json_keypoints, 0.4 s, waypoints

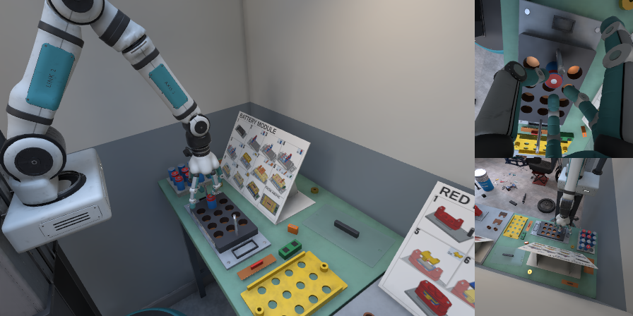R 466 20 108, 1 0 -100, 77 -64 0, 30, tips 0 -24 146, 90 -29 145, 14 18 146, -14 18 146, -90 -29 145. Base. Camera 234 -721 656, 38 78 -49, 87 -48 -10
{"arm": {"points": [465.1, 19.7, 228.2, 446.4, 36.0, 108.1, 485.2, 3.9, 108.2], "thumb": [0.0, -24.0, 145.7], "index": [89.7, -29.1, 145.0], "middle": [13.6, 18.4, 146.0], "ring": [-13.6, 18.0, 146.0], "little": [-89.7, -29.1, 145.0]}, "base": [0.0, 0.0, 0.000]}

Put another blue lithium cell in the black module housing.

{"arm": {"points": [453.0, 76.2, 258.9, 438.3, 104.4, 138.7, 469.0, 47.2, 139.1], "thumb": [0.0, -31.0, 146.0], "index": [110.7, -35.7, 131.1], "middle": [17.6, 24.4, 147.0], "ring": [-18.1, 24.5, 146.0], "little": [-110.8, -35.6, 131.1]}}
